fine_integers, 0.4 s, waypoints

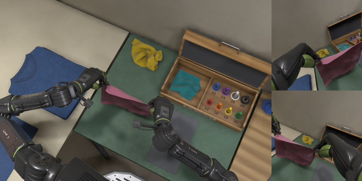R 446 3 1118, 17 45 -88, 97 10 23, 0, tips 12 47 123, 21 50 126, 4 52 126, -13 47 122, -27 49 109. L 446 209 1117, 28 -31 -91, -96 -1 -29, 0, tips 12 -42 124, 22 -49 125, 3 -51 126, -13 -47 122, -28 -49 109. Base. Camera 84 -174 2371, 29 19 -94, 45 -89 -4
44608,333,111817,-18761,-21943,-6920,0,1220,4670,12336,2143,5045,12571,416,5220,12618,-1273,4680,12173,-2722,4865,10874,44616,20938,111655,21246,-21945,6606,0,1182,-4217,12442,2169,-4891,12524,319,-5135,12635,-1278,-4715,12178,-2807,-4883,10905,0,0,0

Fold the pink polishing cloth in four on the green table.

44617,330,111816,-18764,-21944,-6923,24,1961,7965,10487,1849,2763,11406,488,3995,11986,-1272,4751,12172,-2753,4935,10915,44615,20937,111657,21249,-21941,6612,0,1962,-7925,10394,1826,-2730,11451,486,-3962,11995,-1277,-4735,12170,-2792,-4965,10902,1,0,0
